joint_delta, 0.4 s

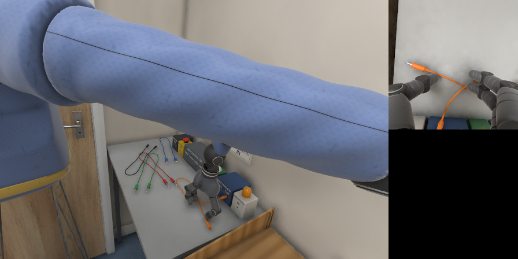R joints 78 53 -107 120 -62 -16 61, 569 -237 24, 1 14 -99, -2 99 14, 63, tips 0 -44 170, 15 42 172, -15 42 172. Torso joints 826. Base. Camera 103 -672 612, 62 69 -37, 76 -64 9

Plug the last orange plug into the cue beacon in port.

R521509503531480510526484t500505493i500493489m500493489 B500500500
